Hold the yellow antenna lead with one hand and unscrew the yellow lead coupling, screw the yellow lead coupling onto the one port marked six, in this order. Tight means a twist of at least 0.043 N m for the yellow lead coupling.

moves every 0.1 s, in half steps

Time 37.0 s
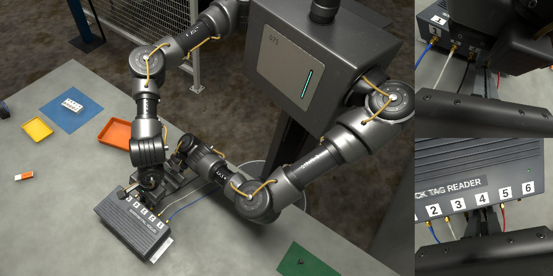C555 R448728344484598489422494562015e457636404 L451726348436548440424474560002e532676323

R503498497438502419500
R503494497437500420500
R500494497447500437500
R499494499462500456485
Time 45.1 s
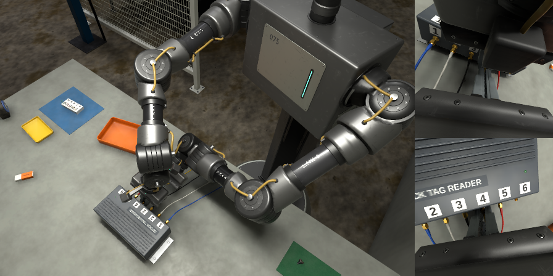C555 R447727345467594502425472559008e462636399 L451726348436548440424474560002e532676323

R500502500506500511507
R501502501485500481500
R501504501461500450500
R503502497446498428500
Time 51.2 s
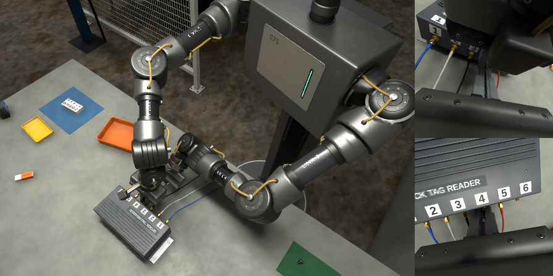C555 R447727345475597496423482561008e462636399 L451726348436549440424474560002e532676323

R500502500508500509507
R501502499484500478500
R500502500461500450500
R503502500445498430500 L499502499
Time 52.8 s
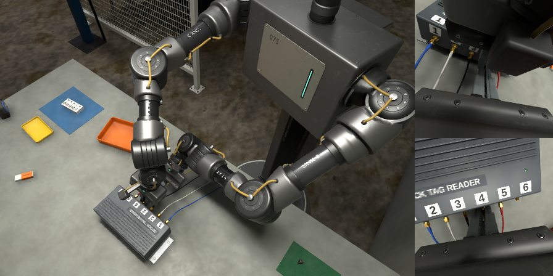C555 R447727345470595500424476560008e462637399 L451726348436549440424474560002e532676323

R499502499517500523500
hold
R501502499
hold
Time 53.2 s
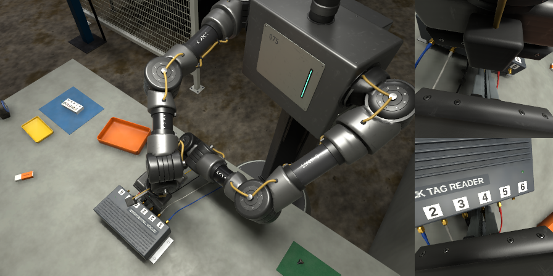C555 R447727345461592507427464558008e469637393 L451726348436549440424474560002e532676323

hold
R501502499489498488510
R501502499477498472507 L500500497499500501500
R501504499459500447500 L499500499
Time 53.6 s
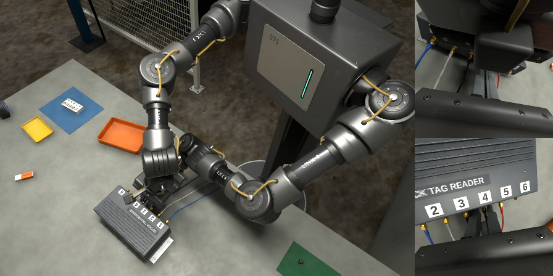C555 R448727344468595500424474560018e463637398 L451726348436549440424474560002e532676323

R500502500446500428500e380518653
R500498500437500417500
R503494497436500419500
R500494497448500435500
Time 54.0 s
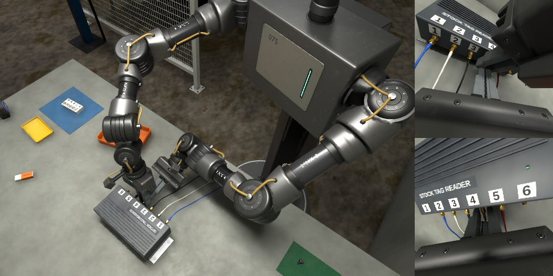C555 R448728344510594468425528560015e444644427 L451726348436548440424474560002e532676323

R499496499463500457485
R500498497489500488500
R500502500514500518500
R499504501538500547500
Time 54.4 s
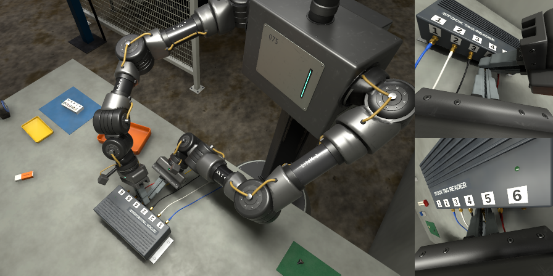C555 R448727344527585454432551553008e442648433 L451726348436548440424474560002e532676323

R499504501554500569500
R497504503564500581500
R497504503563500580500 L501500499
R496502502548498564500
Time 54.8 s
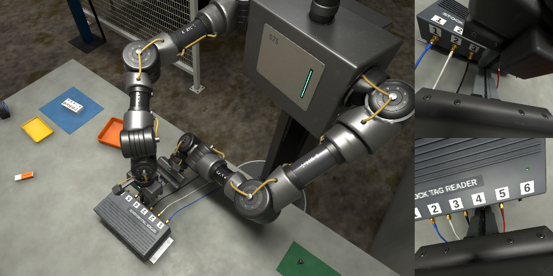C555 R448727345486598487422498562008e456637406 L451725348436548440424474560002e532676323

R497500500532498542510e591496409
R499500501508498509507
R500502500485500481500
R500504500461500450500
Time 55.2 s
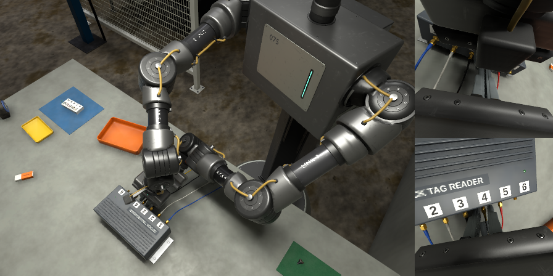C555 R448727345468595501424474560015e463636398 L451725348436548440424474560002e532676323

R503502497446500428500e381518653
R503498497436500419500
R503496497436500419500
R500494500446500434500
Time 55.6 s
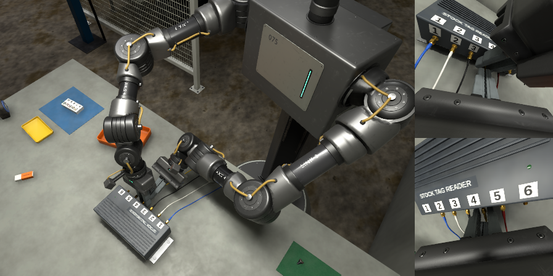C555 R449728344516592464427536558015e443643427 L451725348436548440424474560002e532676323

R497494500463500457485
R500498500489500488500
R501502499514500518500
R500506500538500547500
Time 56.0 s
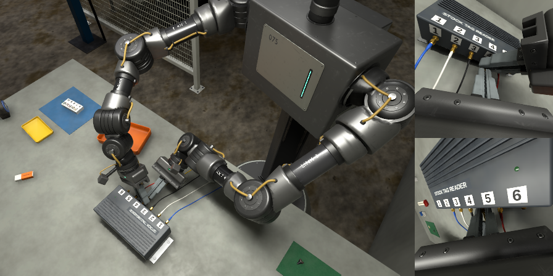C555 R448727344527585454432551553008e442647433 L451725348436548440424474560002e532676323

R499506501554500569500
R497506503563500580500
R497506503563500580500
R497504503549498565500 L500500500
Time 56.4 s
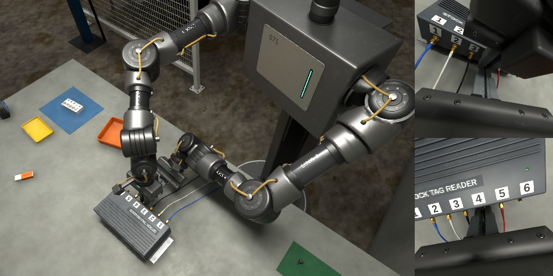C555 R448727345480598492422489562008e456636405 L451725348436548440424474560002e532676323

R499502501532498542510
R499502501508498509507
R500504500486500480500
R500502500461500450500e399496608 L500500500
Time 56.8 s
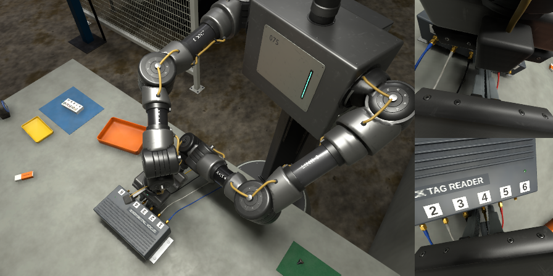C555 R448727345468595501424474560015e463636398 L451725348436548440424474560002e532676323

R504502498445500430500
R504498498436500419500
R503496497436500419500
R500494497446498434500 L500500500
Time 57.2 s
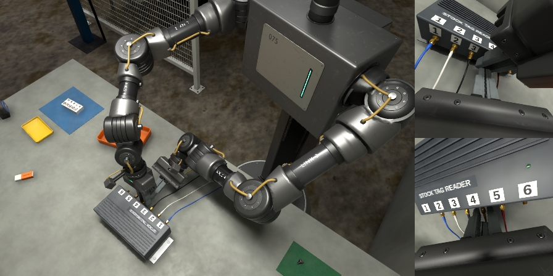C555 R448728344516592464427536558015e444643427 L451725349436548440424474560002e532676323

R499494499462498456485
R501496499488500487500
R501500499514500518500
R500504500538500547500
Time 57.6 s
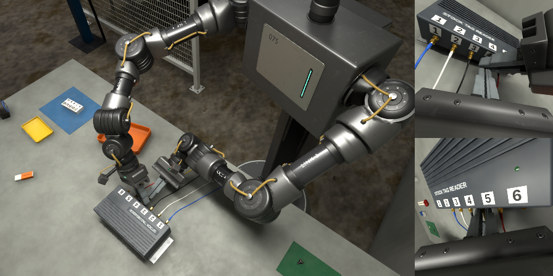C555 R448727344527584454432551553008e442647433 L451725349436548440424474560002e532676323

R499506501555500568500
R497506503563500580500
R497504503562500581500
R497502503549498565500
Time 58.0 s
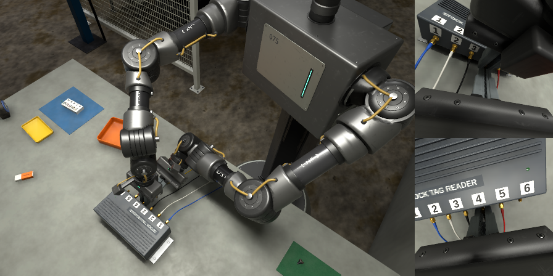C555 R448727345480598491422490562008e456636406 L451725348436548440424474560002e532676323

R499502501535498545500 L500498500
R499502501517500523500
hold
R500502500 L500500500
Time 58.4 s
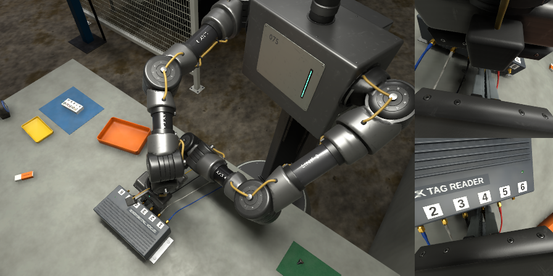C555 R447727345461592506427464558008e468636393 L451725348436548440424474560002e532676323

hold
hold
R501502499492500488510
R500502500480500471507
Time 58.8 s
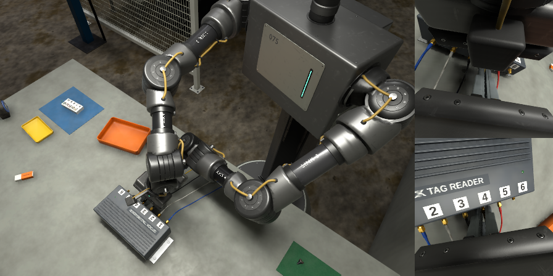C555 R447727345463593505426467559008e467636394 L451725348436548440424474560002e532676323

R503504500461500447500
R504504498446500428500e380518653 L499500501
R507502495437500417500 L500500500
R505500497439500422500
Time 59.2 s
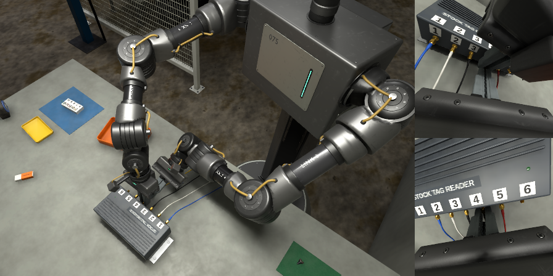C555 R448727344498598478422512561008e446639420 L451725349436548440424474560002e532676323

R503498497451500438500
R499496499465500458485
R501498499489500488500
R500500500514502518500
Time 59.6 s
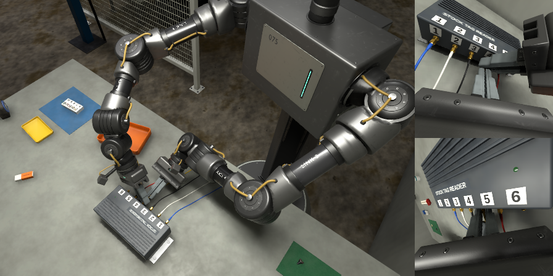C555 R448727344532581451435556551008e442649435 L451725348436548440424474560002e532676323

R500502500538500550500 L500500500
R499504501555500570500
R497504503563500580500
R496502504561498578500
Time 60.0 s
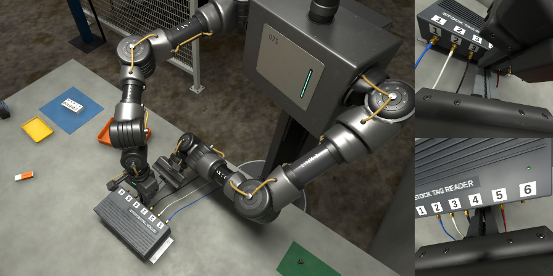C555 R448727344494598482422506562008e450637414 L451725349436548440424474560002e532676323

R497498503549498565500
R499498501531498543510
R500498500506500511507
R501500501483500480500
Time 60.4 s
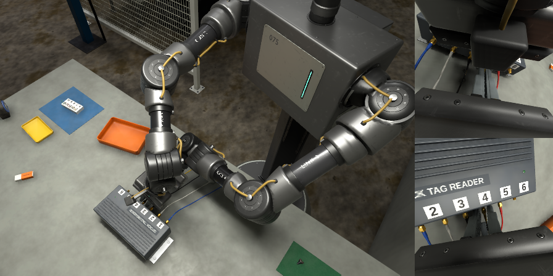C555 R447727345463593505426467558014e466636395 L451725348436548440424474560002e532676323

R501502501461500450500 L500500500
R504502498446500428500
R503500497437500417500
R503496497436500419500
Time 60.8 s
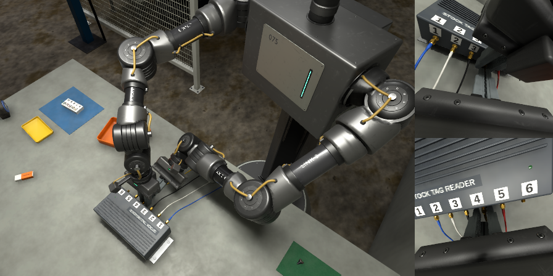C555 R448728344503597474423519561015e447640419 L451725348436548440424474560001e532676323

R500494500446500434500
R499494499463500457485
R501498499489500488500e496508520
R503502497512500516500
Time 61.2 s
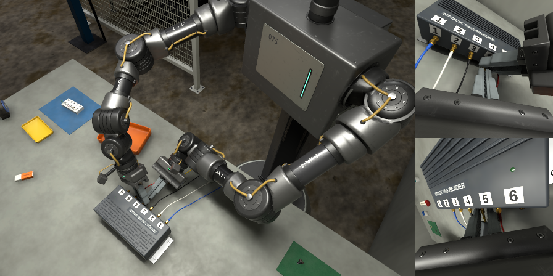C555 R448727344531581451435556552014e442649435 L451725348436548440424474560001e532676323

R501506501538500547500
R500506503554498569500 L500500500
R499506504563498580500
R497504503563498580500
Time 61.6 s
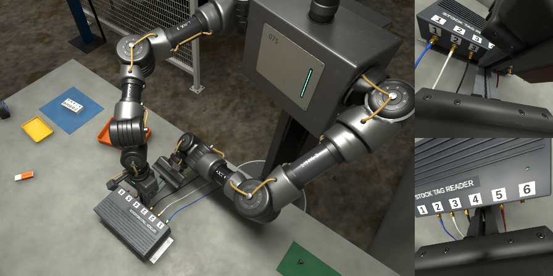C555 R448727344494598481422507562008e450637414 L451725349436548440424474560001e532676323

R497502503551498564500
R499502501534498543500
R499502501517500523500
hold
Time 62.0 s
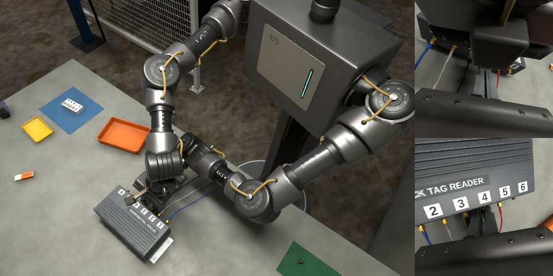C555 R447727345461592507426465558008e468636393 L451725349436548440424474560001e532676323

R500502500 L501500499
hold
hold
R500502500489500488510
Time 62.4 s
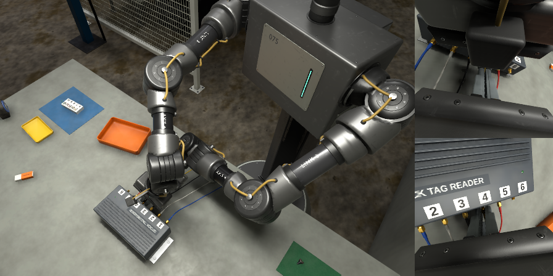C555 R447727345461592507427464558008e469636393 L451725348436548440424474560001e532676323

R501504501477500472507 L499500501
R503506500460500449500 L499500501
R503502500446500428500
R501498499437500417500
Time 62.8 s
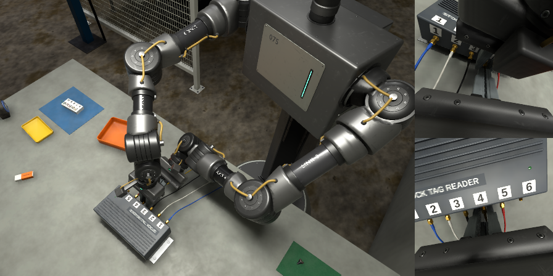C555 R448728344490598485422501562015e452637411 L451725348436548440424474560001e532676323

R501494499436500419500
R501494499445500435500
R500494497460500454485
R501496499479500476500
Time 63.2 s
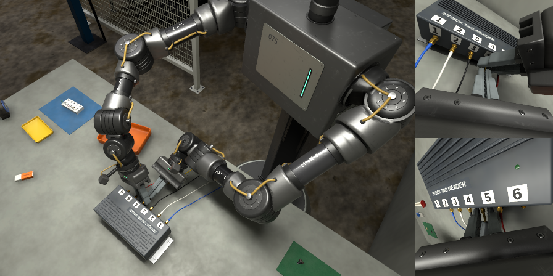C555 R448727344530582452434555552015e442649435 L451725349436548440424474560001e532676323

R501498499491500489500
R500500500
hold
L500498500
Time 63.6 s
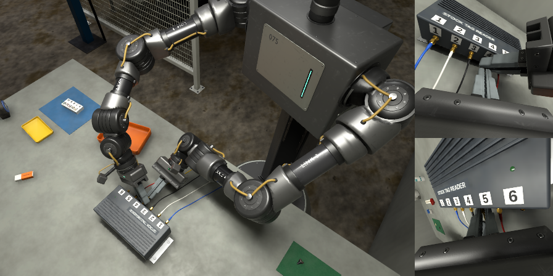C555 R448727344534578448437560549008e442651437 L451725349436548440424474560001e532676323

R500500500501500501500
R500500500508500509500
R500502500515500519500
R500502500528500535500
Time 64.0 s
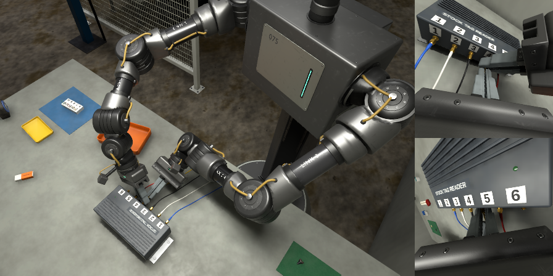C555 R448727344530583452434554552008e442649435 L451725349436548440424474560001e532676323

R497504500538500550500e521438419 L500500500
R497504500548498561500
R496504502552498568500
R496504502549500565500
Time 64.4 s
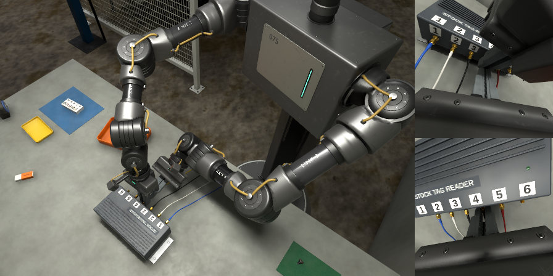C555 R448727345494598481422507562008e449637414 L451725349436548440424474560001e532676323

R496502502545500558500
R497502500535500545500 L499500501
R497500500523500531500
R497500500511500515500
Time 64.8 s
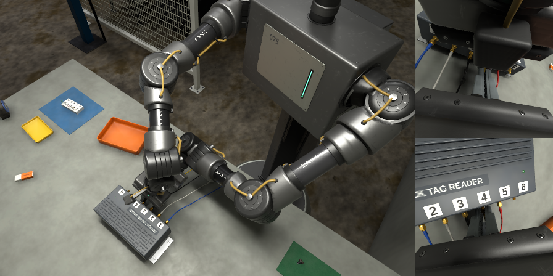C555 R447727345462592506426466558008e467636394 L451725349436548440424474560001e532676323

hold
hold
hold
R499500499
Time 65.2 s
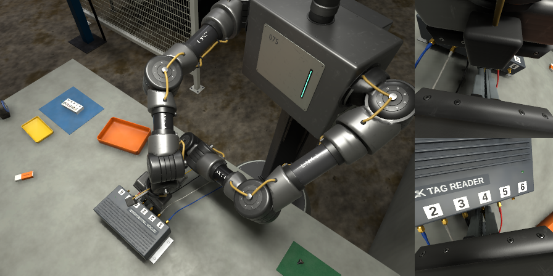C555 R447727345461592507427464558008e469636393 L451725349436548440424474560001e532676323

hold
hold
R500500500 L500500503
R500500503 L502500504
R502500504 L503500505
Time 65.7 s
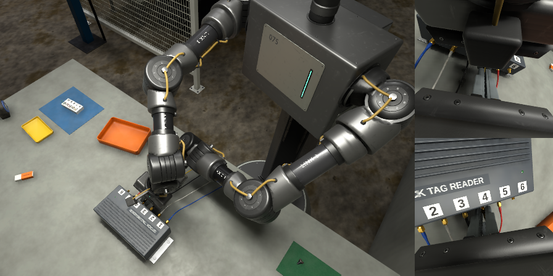C555 R447727345460592507427464558008e469636393 L451725349436548440424474560001e532676323

R503500505
L503498505
hold
hold
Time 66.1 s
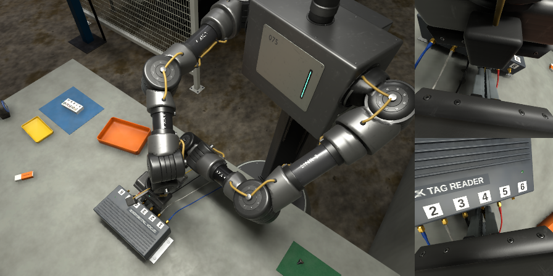C555 R447727345460592507427464558008e468636393 L451725349436548440424474560001e532676323

R501502501491500486510 L502498504500500497500
R503504500478500470507
R504506498461500447500 L502500504
R504504498446500428500
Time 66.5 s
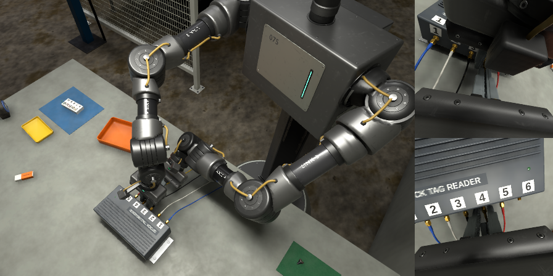C555 R448728345483598490422493562015e458636403 L451725349437549440424475560001e532677324

R503498497437500417500
R501494499436500419500
R501492499447500437500
R501494499460500454485
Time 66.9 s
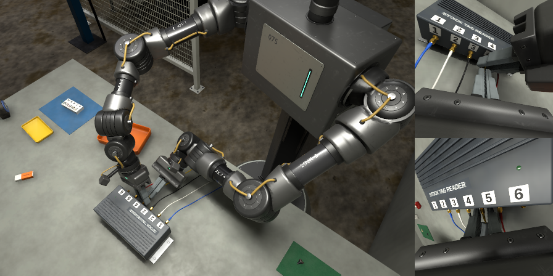C555 R448727344528584454433552553009e442647432 L451725349437549439424475560002e532677323

R503494497477500474500 L501500501501502501500
R500498500
hold
R499498501500500500500
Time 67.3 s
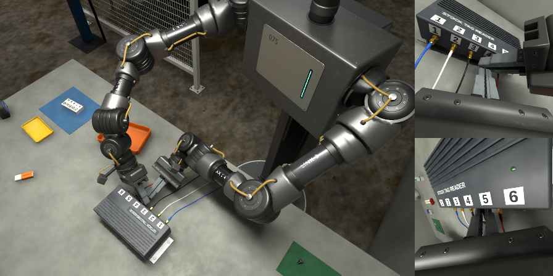C555 R449727344534578448437560549008e442651437 L451725349436548440424474560002e532676323

hold
R499498501501500501500
R499500501506500508500
R499500501515500519500
R499502501528500535500 L501500501
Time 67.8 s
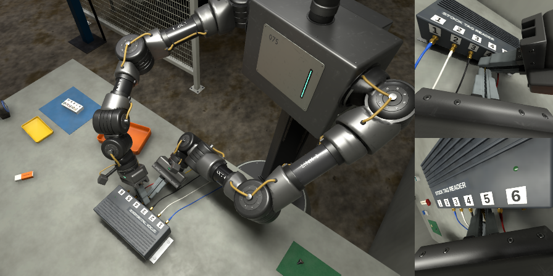C555 R448727344530583452434554552008e442649434 L451725349436548440424474560002e532676323

R497502500538500550500
R497502500548500561500
R496502502551500566500
R496502502549498565500 L500500500
